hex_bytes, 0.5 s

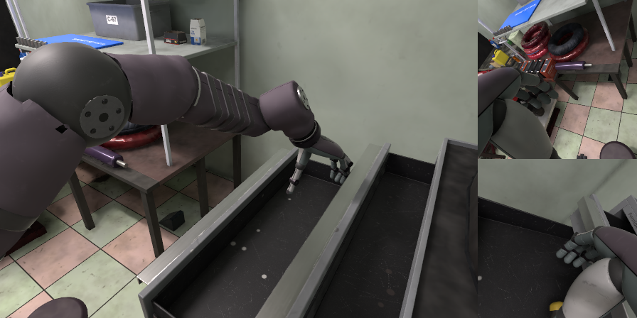R 176 433 588, 0 100 0, 90 0 44, 114, tips 15 -25 137, 21 109 141, 4 109 141, -13 110 136, -28 110 119. L -580 174 551, 0 100 0, 18 0 -98, 114, tips 15 24 137, 21 -109 141, 4 -109 141, -13 -110 136, -28 -111 118. Camera 648, -1 53 85, 100 1 0

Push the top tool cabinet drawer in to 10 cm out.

7978467FD8008008000008008008008008008008008008008008008007FA803809800800800800800800000800800800800800800800800800800800800800800800
